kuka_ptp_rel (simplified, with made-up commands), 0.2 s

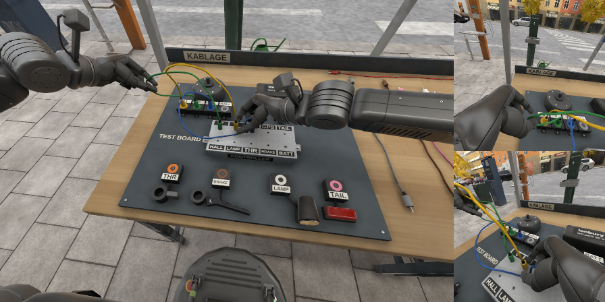R joints 106 40 -102 115 66 -31 89, 483 26 62, -18 65 -74, 96 27 -1, 9, tips 15 30 124, 15 63 125, 6 43 71, -10 41 64, -21 39 59. L joints 111 77 -94 116 76 -45 80, 541 271 130, 23 -63 -74, -94 -34 0, 2, tips 15 -34 124, 16 -59 126, 6 -43 74, -10 -40 66, -21 -39 59. Torso joints 186. Base. Camera 150 11 417, 56 9 -82, 12 -99 -2

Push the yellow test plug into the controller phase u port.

R: PTP_REL {A1 4.13, A2 -3.12, A3 -1.53, A4 0.31, A5 -0.51, A6 -6.11, A7 0.68}
R: GRIP(12.4)
R: SET_thumb({thumb_x -0.5, thumb_y -2.3, thumb_z 0.0})
R: SET_index({index_x -0.2, index_y 1.4, index_z 0.1})
R: SET_middle({middle_x 0.3, middle_y -0.3, middle_z 1.1})
R: SET_ring({ring_x 0.0, ring_y 0.0, ring_z 1.2})
L: PTP_REL {A1 -0.19, A2 0.03, A3 -0.13, A4 -0.03, A5 -0.11, A6 0.22, A7 0.00}
L: GRIP(1.9)
SET_torso({t1 1.1})
